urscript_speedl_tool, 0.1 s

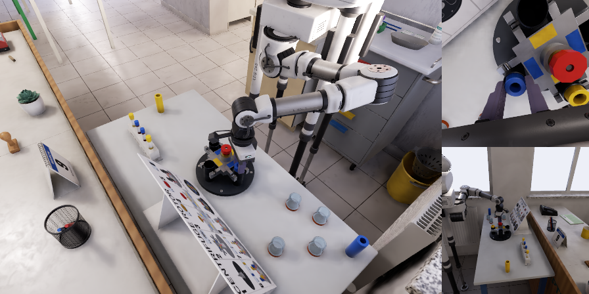R 75 667 529, 1 100 -1, -28 1 96, 31. Base. Camera 774, 2 74 67, 100 -2 0

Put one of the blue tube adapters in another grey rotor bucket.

speedl(in_tool([0.000, 0.000, 0.000, 0.00, 0.00, 0.00]), a=5)
rq_move(155)
set_base([0.000, 0.000, 0.00])
